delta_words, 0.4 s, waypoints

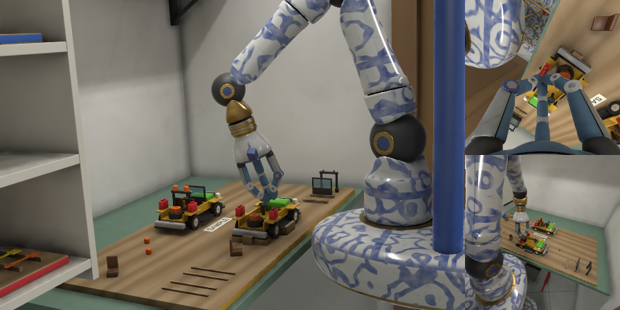R 61 350 1284, 30 95 -1, -83 27 48, 2, tips 0 -8 147, 8 4 147, -8 4 147. Base. Camera 471, -1 20 98, 100 6 0

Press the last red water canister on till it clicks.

R right 2 down 5 tipleft 6 close 1t500500499i499499500m501500500 B500500500
